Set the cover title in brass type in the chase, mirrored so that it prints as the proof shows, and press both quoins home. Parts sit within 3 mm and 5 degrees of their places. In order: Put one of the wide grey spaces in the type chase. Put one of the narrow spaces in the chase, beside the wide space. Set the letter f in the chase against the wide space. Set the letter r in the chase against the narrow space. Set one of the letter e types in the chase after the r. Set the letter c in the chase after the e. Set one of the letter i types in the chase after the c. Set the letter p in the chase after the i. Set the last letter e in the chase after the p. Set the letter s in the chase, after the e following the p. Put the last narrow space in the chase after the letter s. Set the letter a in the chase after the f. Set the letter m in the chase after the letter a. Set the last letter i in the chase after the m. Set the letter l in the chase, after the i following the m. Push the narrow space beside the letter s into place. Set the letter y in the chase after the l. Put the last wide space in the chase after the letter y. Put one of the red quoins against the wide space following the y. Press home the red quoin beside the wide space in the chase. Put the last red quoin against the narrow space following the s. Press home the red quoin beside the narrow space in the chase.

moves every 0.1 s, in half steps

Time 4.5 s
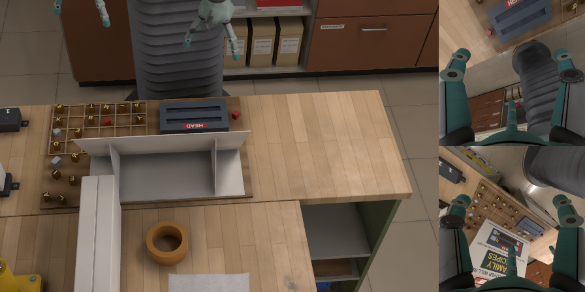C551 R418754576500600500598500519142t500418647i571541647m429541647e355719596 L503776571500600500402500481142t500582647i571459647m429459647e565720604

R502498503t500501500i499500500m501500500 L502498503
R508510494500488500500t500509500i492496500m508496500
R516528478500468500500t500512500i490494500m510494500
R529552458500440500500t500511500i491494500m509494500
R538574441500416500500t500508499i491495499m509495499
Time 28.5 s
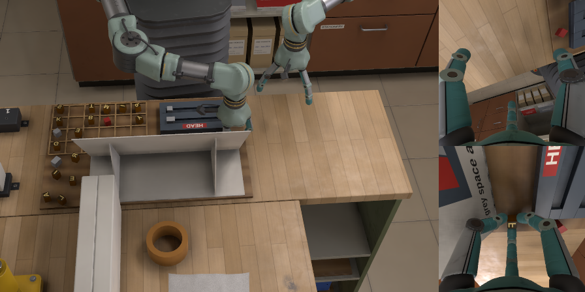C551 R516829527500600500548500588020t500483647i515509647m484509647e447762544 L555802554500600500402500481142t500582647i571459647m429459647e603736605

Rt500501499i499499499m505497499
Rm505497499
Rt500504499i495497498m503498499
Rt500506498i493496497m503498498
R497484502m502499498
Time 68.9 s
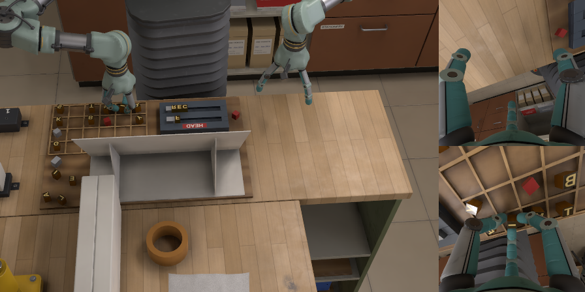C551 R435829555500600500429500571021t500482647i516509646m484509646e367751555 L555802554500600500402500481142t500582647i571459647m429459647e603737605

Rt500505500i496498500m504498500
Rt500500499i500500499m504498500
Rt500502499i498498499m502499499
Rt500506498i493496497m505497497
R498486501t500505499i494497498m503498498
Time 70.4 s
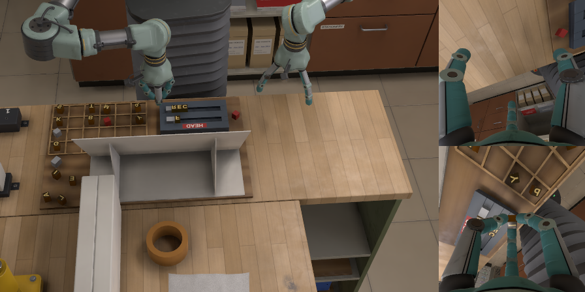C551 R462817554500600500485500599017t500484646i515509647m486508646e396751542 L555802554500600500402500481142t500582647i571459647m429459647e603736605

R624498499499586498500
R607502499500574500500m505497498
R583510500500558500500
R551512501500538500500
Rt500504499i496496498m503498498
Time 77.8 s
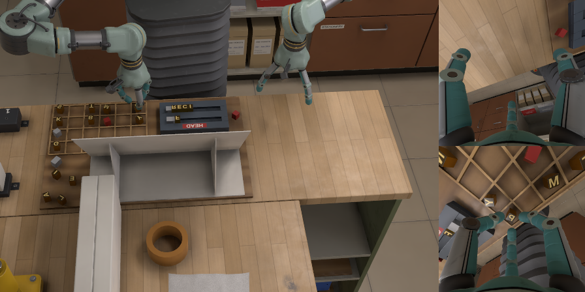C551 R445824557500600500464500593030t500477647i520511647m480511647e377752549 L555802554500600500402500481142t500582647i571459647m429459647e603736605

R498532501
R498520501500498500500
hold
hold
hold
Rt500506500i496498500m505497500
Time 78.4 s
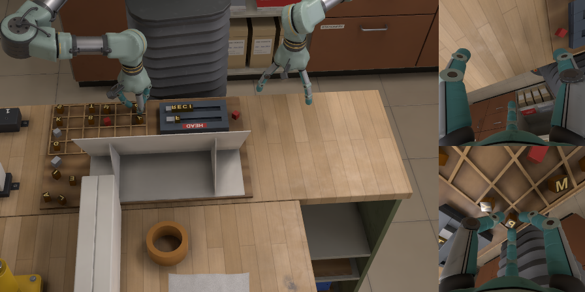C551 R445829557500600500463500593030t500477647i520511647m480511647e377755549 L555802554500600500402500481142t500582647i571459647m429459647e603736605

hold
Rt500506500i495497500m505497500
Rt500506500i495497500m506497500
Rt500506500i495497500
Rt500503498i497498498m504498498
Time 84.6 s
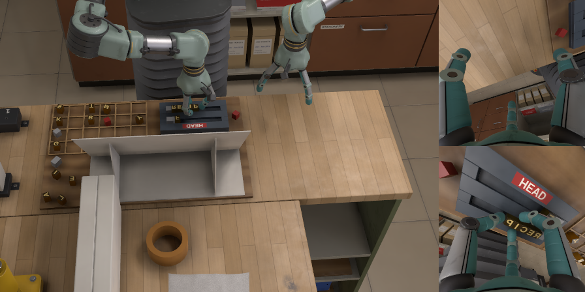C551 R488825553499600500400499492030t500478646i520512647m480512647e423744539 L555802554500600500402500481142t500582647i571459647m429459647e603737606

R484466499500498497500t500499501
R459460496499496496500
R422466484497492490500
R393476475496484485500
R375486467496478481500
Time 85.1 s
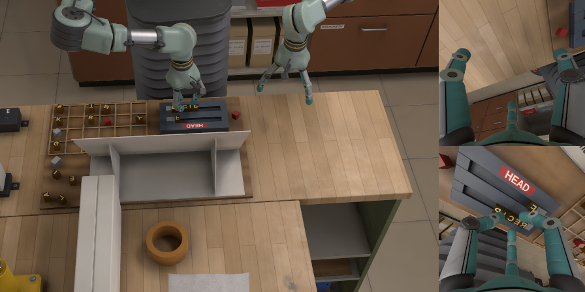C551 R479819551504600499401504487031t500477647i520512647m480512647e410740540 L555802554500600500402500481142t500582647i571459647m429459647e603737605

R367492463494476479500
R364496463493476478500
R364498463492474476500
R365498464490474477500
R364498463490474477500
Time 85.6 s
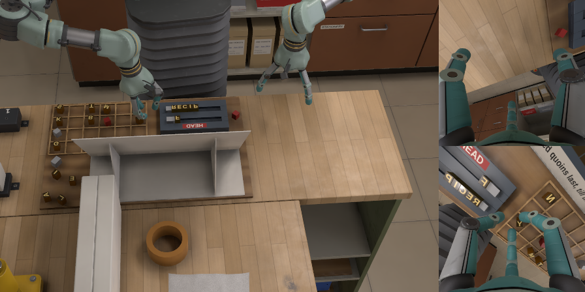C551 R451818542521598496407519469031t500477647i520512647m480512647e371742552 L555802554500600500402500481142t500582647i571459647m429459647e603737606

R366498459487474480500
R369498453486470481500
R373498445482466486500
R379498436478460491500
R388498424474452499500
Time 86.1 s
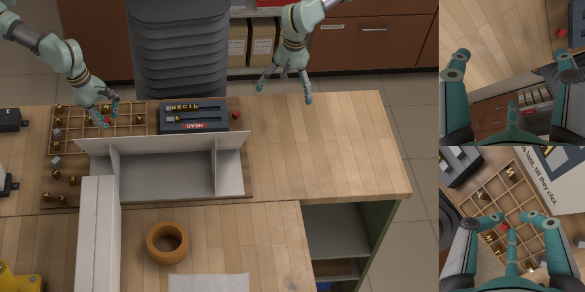C551 R424818532535594492419526447031t500477647i520512647m480512647e346746574 L555802554500600500402500481142t500582647i571459647m429459647e603737606

R399496413469444506500e484496522
R416496398465436517500
R432496386462432526500
R448498379462426536500
R461498376463424541500
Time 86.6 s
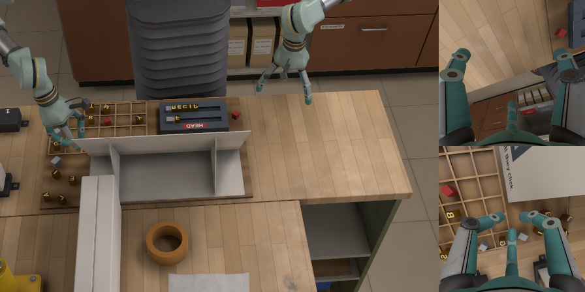C551 R406818510529594485450501413031t500477647i520512647m480512647e347744573 L554802554500600500402500481142t500582647i571459647m429459647e603737605

R477506384469430539500
R496514398475442534500
R516524425484462522500
R529526453490480513500
R526520478
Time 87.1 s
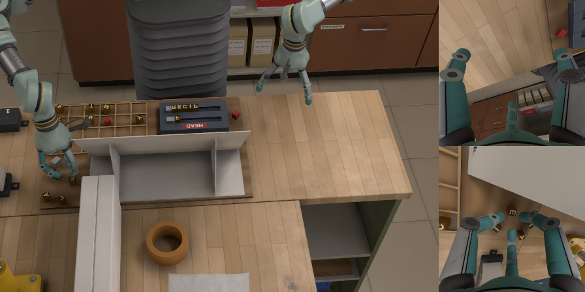C551 R404821490516596478487480403031t500477647i520512647m480512647e360744560 L555802554500600500402500481142t500582647i571459647m429459647e603737606

hold
R506500501
hold
hold
hold
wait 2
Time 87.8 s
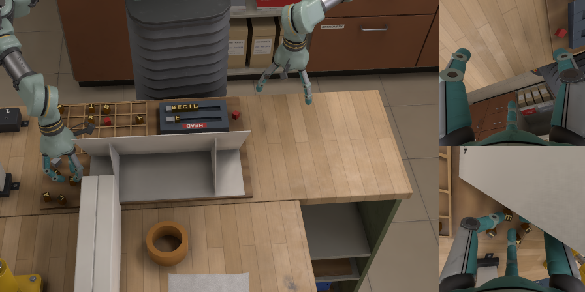C551 R407823488515596477489479403031t500477647i520512647m480512647e361745559 L555802554500600500402500481142t500582647i571459647m429459647e603737606

R502496503
hold
R502496503
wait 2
R501510504500498500500
R502522506500496500500
R500532507
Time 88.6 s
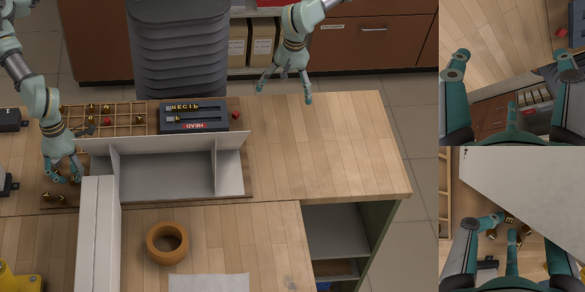C551 R407825489516596477490479403031t500477647i520512647m480512647e362745559 L555802554500600500402500481142t500582647i571459647m429459647e603737606

R501530504
R500520503
hold
R500500503498500501500
hold
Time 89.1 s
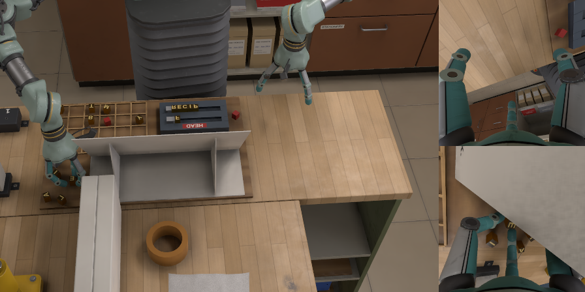C551 R407829489516596477491478403031t500477647i520512647m480512647e362748558 L555802554500600500402500481142t500582647i571459647m429459647e603737606

hold
hold
Rt500506500i496497500m505497500
hold
Rt500506500i495497500m505497500
Rt500506500i495497500m505497500
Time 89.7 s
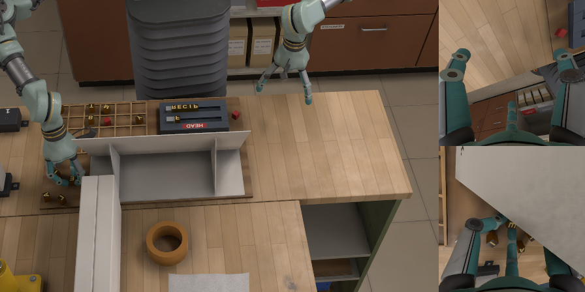C551 R407829489515596477491478403022t500482647i517510647m483510647e362748558 L555802554500600500402500481142t500582647i571459647m429459647e603737606

Rt500506500i495497500m505497500
Rt500502499i498499499m502499499
Rt500504497i494497496m507496496
Ri493497496
R496488511502506499500i494498497
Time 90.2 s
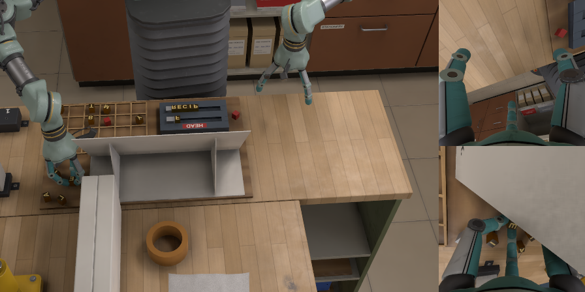C551 R407829489515596477491478403015t500486646i514507646m485508647e362748558 L555802554500600500402500481142t500582647i571459647m429459647e603737606

R487472525504518495500
R477456543505530494500e467472530
R472444556506538491500
R477442572513534490500
R490450590521524492500
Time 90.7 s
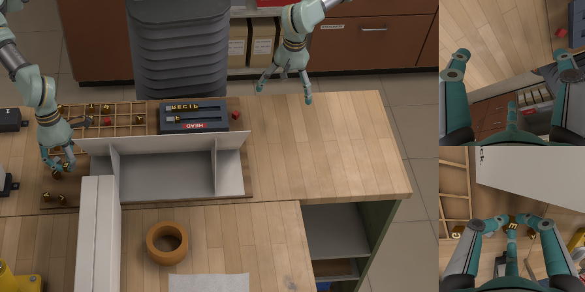C551 R404822495515596477474481405015t500486646i514507646m485508647e354743565 L555802554500600500402500481142t500582647i571459647m429459647e603737606

R512462602528510494500
R534476607534500495500
R558486607536510495500
R582492598539532498500
R602494588538560504500
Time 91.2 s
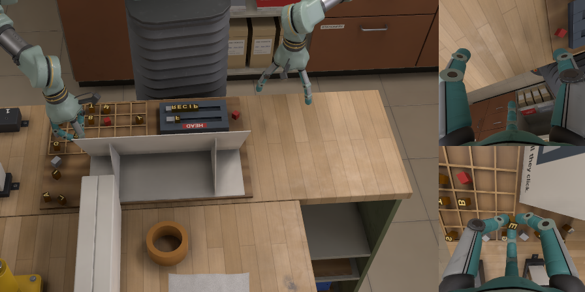C551 R409817517519598496464503407015t500486646i514508646m485508647e352740569 L555802554500600500402500481142t500582647i571459647m429459647e603737606

R614496574536584511500
R620496562532598516500e581488431
R620498552527606519500
R618496546523610523500
R614498544518610524500
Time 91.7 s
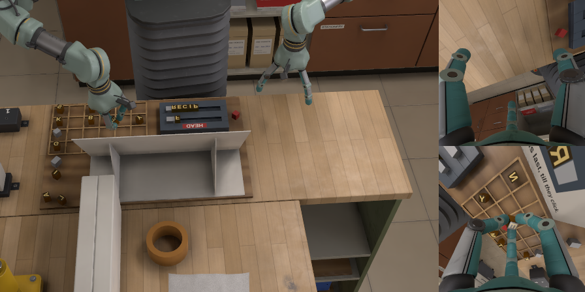C551 R432816531512599510416515448015t500486646i514508646m485508647e367738555 L555802554500600500402500481142t500582647i571459647m429459647e603737606

R613498543515610526500
R613498540512610526500
R613498540511610527500
R613496540509610528500t500502499i495499498m508497496
R613498540507610530500
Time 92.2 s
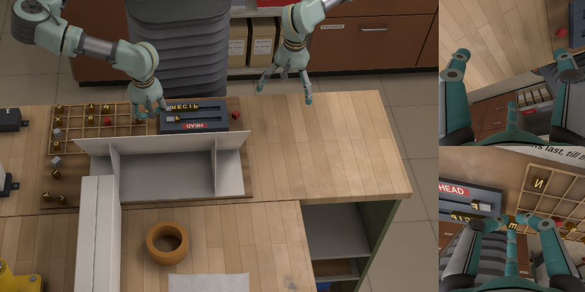C551 R458816540501599515406496533015t500486646i514508646m486508647e391739544 L555802554500600500402500481142t500582647i571459647m429459647e603737606

R613496540504610532500
R611498541503610533500
R611498541500608533500
R611498541498608534500
R609498541495604534500
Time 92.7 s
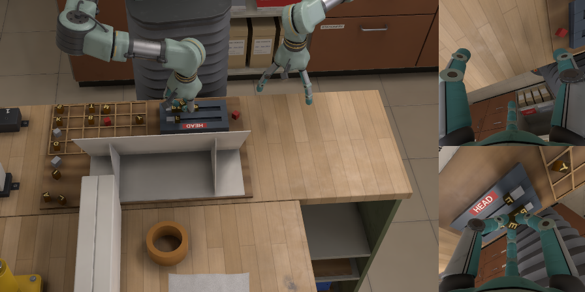C551 R482816548491597520460478589015t500486646i514508646m486508647e419742539 L555802554500600500402500481142t500582647i571459647m429459647e603737606

R595504536494592532500
R571514531495570524500
R543518523496544515500
R520512513498522507500
R505504506
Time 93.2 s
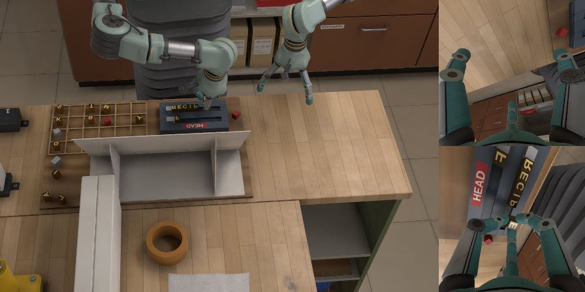C551 R497819554485596523508478597015t500486646i514508646m486508647e437746541 L555802554500600500402500481142t500582647i571459647m429459647e603737605

hold
hold
hold
hold
hold
R496498501
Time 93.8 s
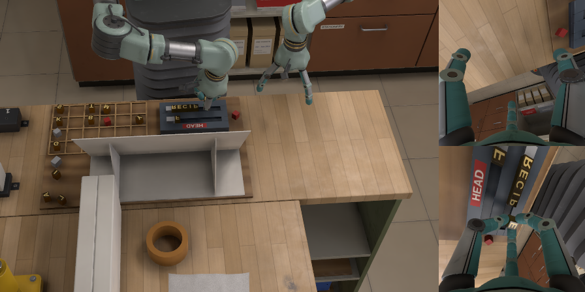C551 R497819554485596523510478597015t500486646i514508646m486508647e437747541 L555802554500600500402500481142t500582647i571459647m429459647e603737606

hold
hold
R496498501
hold
hold
R496498501498494497500
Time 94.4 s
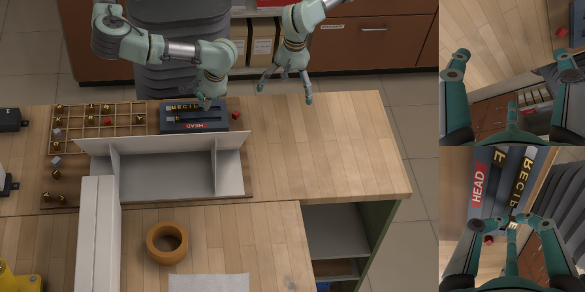C551 R497819554485596523510478597015t500486646i514508646m486508647e437747541 L555802554500600500402500481142t500582647i571459647m429459647e603737606

R496498501495488494500
R494498499494484492500
R496500501494484492500
R496506501
R497512500
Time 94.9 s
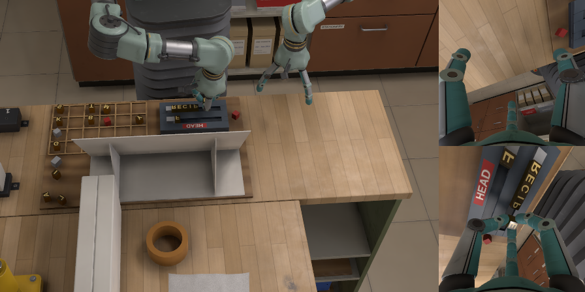C551 R496820553488597518500481598015t500486646i514508646m486508647e435746540 L555802554500600500402500481142t500582647i571459647m429459647e603737606

R498516501
R498518501
R498516504
R497514502499500498500
R497510502
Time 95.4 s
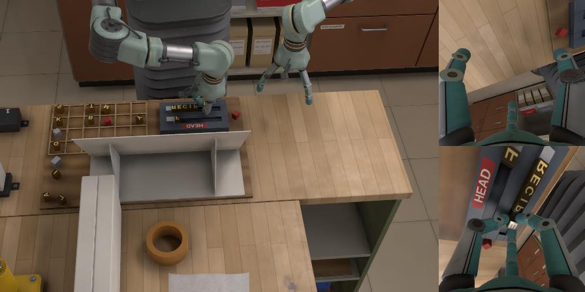C551 R496824553488597518500481598015t500486646i514508646m486508647e435749540 L555802554500600500402500481142t500582647i571459647m429459647e603737606

R498508501
Rt500501500i494499498m508498497
hold
Rm508498496
hold
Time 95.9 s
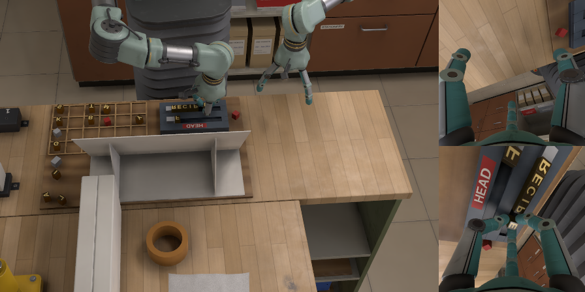C551 R497825553488598518500482598015t500486646i513508646m486508647e435750540 L555802555500600500402500481142t500582647i571459647m429459647e603737606

hold
R494500502i497499499m504499499
Ri500499500m500500501
Rt500498500i501501500m499501500
R493500500500502500500t500496500i503501500m498501499
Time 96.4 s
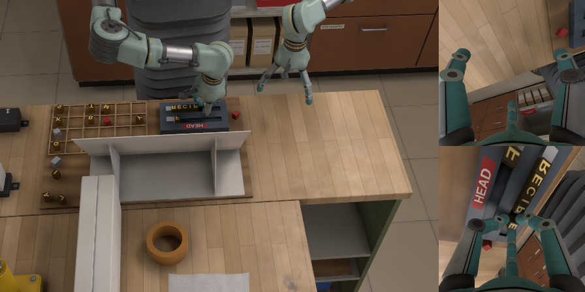C551 R496825553488598518500482598016t500486646i513509646m484509648e435750540 L555802554500600500402500481142t500582647i571459647m429459647e603737606

R492500503496512498500t500495500i505502500m498502499
R494498505488524497500t500492501i508503501m496503500
R495498506478542494500t500491501i510504501m497503499
R495498506474554492500t500491501i511504502m499501499
R495500506474558489500i510503502
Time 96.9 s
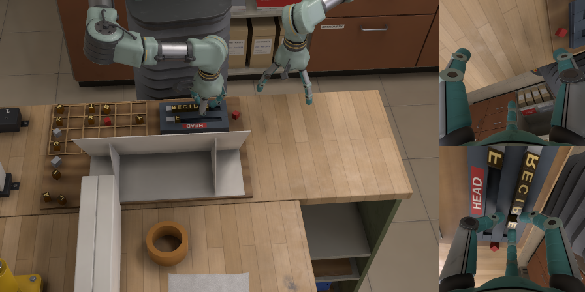C551 R496825554494599508523493597033t500476646i522513646m480512646e432750540 L555802554500600500402500481142t500582647i571459647m429459647e603737605

R495498506477552490500t500496501i503501501m500499500
R486498505484536492500i498499501
R480496503491520494500t500501501i496498500
R471496502t500503500
R469498499
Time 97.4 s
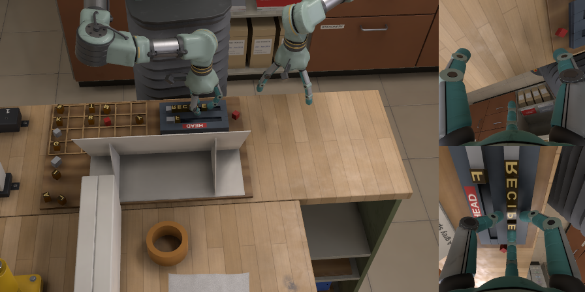C551 R493825554500600500542500591033t500475647i521512647m480511646e426751539 L555802554500600500402500481142t500582647i571459647m429459647e603737606

R476498501
R486498501t500501500
hold
hold
R504498502m502500500
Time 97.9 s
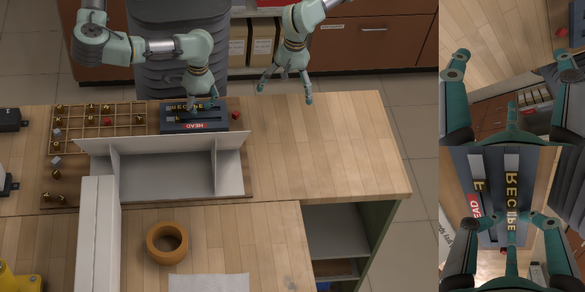C551 R491825554500600500542500591032t500477647i520511647m479512647e424751539 L555802554500600500402500481142t500582647i571459647m429459647e603737606

R510496503
R512486503m502500500
R507476502500498500500
R491466502500490500500
R470462500500476500500m499500500
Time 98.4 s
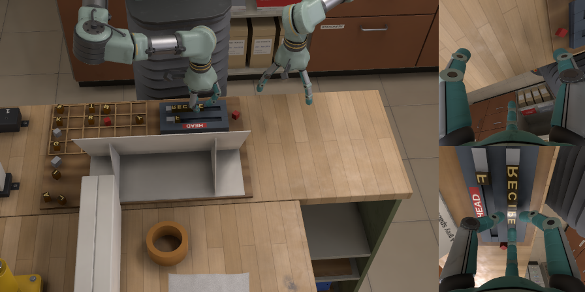C551 R492822554500600500540500592030t500477647i520511647m481512646e425749539 L555802554500600500402500481142t500582647i571459647m429459647e603737606

R434468502500452500500
R401480502500426500500e411460502
R378492502500408500500e390460508
R370496501500400500500e381460515
R368500502500398500500e374464523
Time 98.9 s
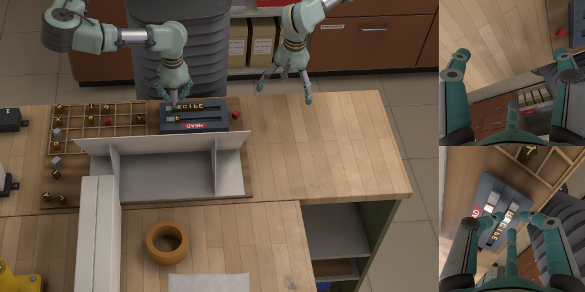C551 R471819553500600500484500599031t500477647i520511647m480512647e407741540 L555802554500600500402500481142t500582647i571459647m429459647e603737605

R368498502500398500500
R368498502501398502500
R368498502501398502500
R368500502501396502500
R368500502500396500500
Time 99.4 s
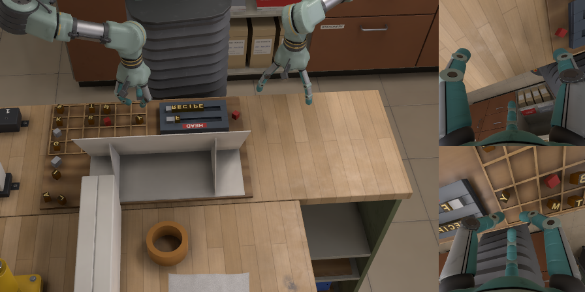C551 R443819553500600500421500562031t500477647i520511647m480512647e381734549 L555802554500600500402500481142t500582647i571459647m429459647e603737606

R368500502500396500500
R368498502500396500500e380496583
R368498502500396500500e384502593
R368498502498396501500
R368500502498396501500
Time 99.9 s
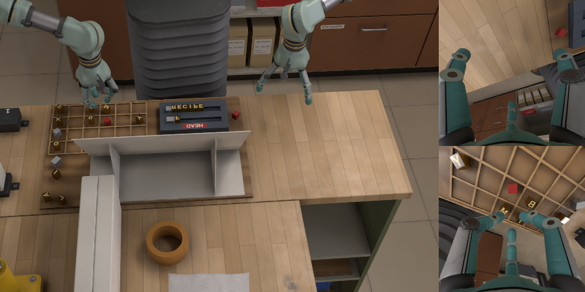C551 R416819553501600500400501492031t500477647i520511647m480512647e354733567 L555802554500600500402500481142t500582647i571459647m429459647e603737606

R371500502500396503500
R376500501500400503500e415538610
R384502503501406502500e424558608
R406510501501424502500e442562586
R431518502501446502500e468548554
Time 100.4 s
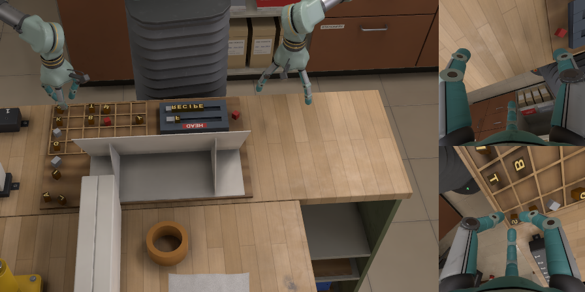C551 R393820553501600500424501436031t500477647i520511647m480512647e336742591 L555802554500600500402500481142t500582647i571459647m429459647e603737606

R461516502500468503500
R484510502
hold
hold
hold
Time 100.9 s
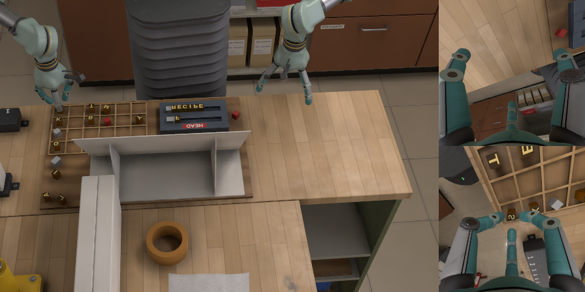C551 R388823553500600500433500425031t500477647i520511647m480512647e334745595 L555802554500600500402500481142t500582647i571459647m429459647e603737605

hold
hold
hold
R503496500
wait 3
R502510503500498500500
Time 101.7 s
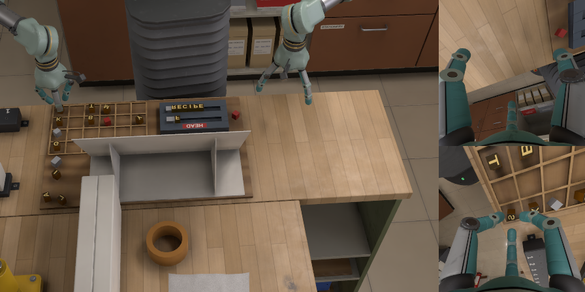C551 R388822553500600500433500426031t500477647i520511647m480512647e334745594 L555802554500600500402500481142t500582647i571459647m429459647e603737605

R502522506500496500500e504510489
R502532506e503514490
R501530504e503516490
R501520502
R501508502
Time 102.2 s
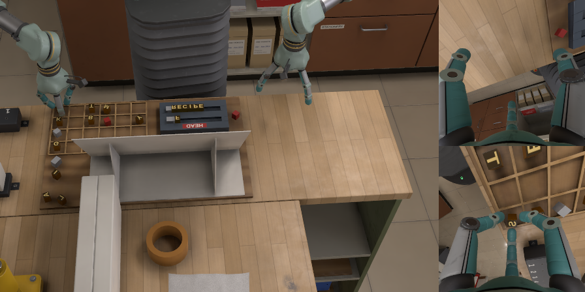C551 R389828553500600500435500424031t500477647i520511647m480512647e335748593 L555802554500600500402500481142t500582647i571459647m429459647e603737605

hold
hold
hold
Rt500506500i495498500m504498500
hold
Rt500506500i495497500m504498500
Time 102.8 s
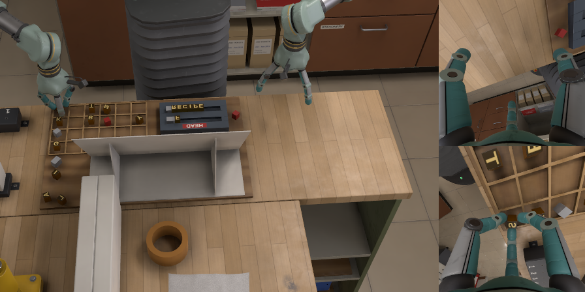C551 R389829553500600500435500424022t500482647i517510647m483510647e335748593 L555802554500600500402500481142t500582647i571459647m429459647e603737605

Rt500506500i495497500m504497500
Rt500506500i495497500m504497500
Rt500501499i499499499m504497500
Rt500503498i497497498m502499499
Rt500507497i492495496m506497497
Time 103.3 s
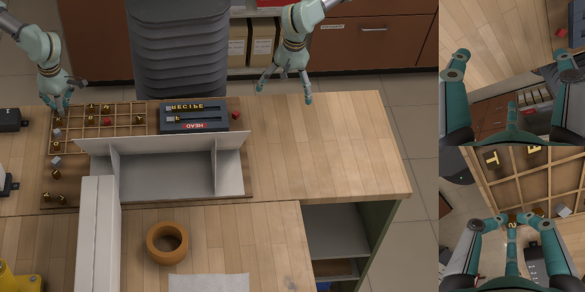C551 R389829553500600500435500424017t500484647i515509647m486508647e335748593 L555802554500600500402500481142t500582647i571459647m429459647e603737605

R500486503t500507498i493495497m505498497
R500464503t500506498i494496497m504498498
R514442502500508500500t500505498
R537432502500526500500
R567440502500548500500
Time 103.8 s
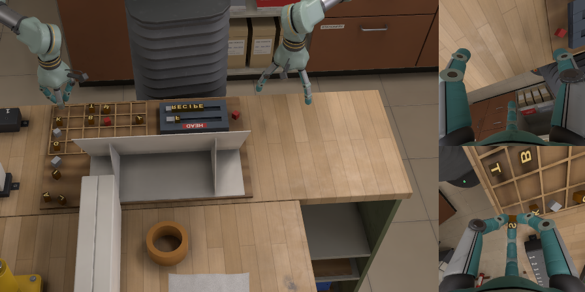C551 R391821553500600500431500428016t500485647i514510647m486508647e335746593 L554802554500600500402500481142t500582647i571459647m429459647e603737605

R595462503500570500500
R615482503500586500500
R628494503500594500500i494494497m505497498
R632496503500600500500
R634498504499600498500t500506497m506497497
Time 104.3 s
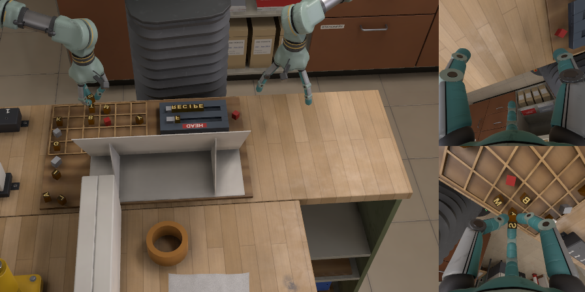C551 R416817553499600500401499485016t500485647i515509647m486508647e348741572 L555802554500600500402500481142t500582647i571459647m429459647e603737605

R634498504499602498500
R635498506499602498500i493494496
R634496504499602498500
R634496504499602498500
R631496504499602498500e632528430
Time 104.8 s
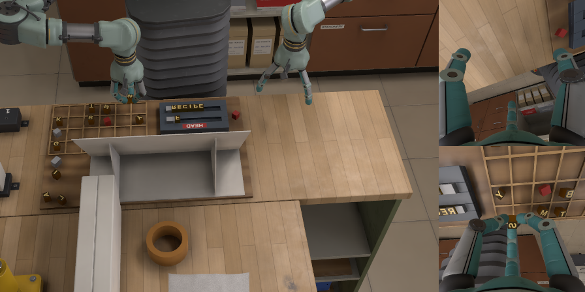C551 R442817554499600500413500549016t500485647i515509647m486508646e373745551 L555802554500600500402500481142t500582647i571459647m429459647e603737605

R631498504499600498500
R631498504499600498500
R632498505500600497500
R632496505500602497500
R631496504500602500500
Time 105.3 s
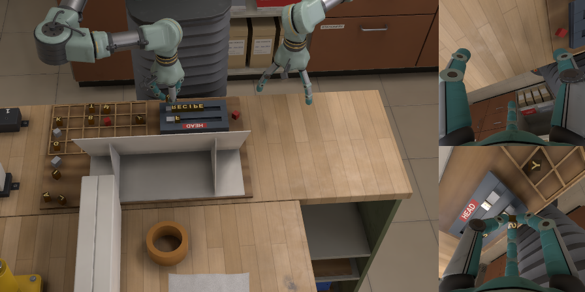C551 R472817554500600500474500597016t500485647i515509647m486508646e401752540 L555802554500600500402500481142t500582647i571459647m429459647e603737606

R631498504500600500500
R628498503500598500500
R614502504499588498500
R588508504499568498500
R555512503499546498500
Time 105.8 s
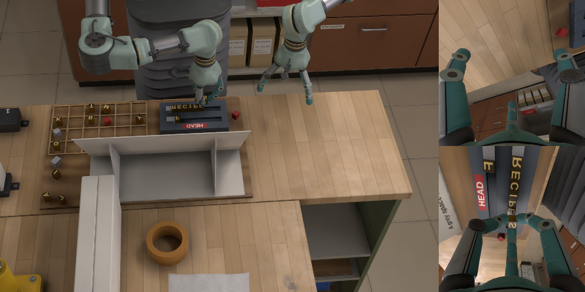C551 R497818554499600500536500593016t500485647i515509647m486508646e427759540 L555802554500600500402500481142t500582647i571459647m429459647e603737606

R527508502t500505498i494495497m504498498
hold
hold
hold
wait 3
R496498501
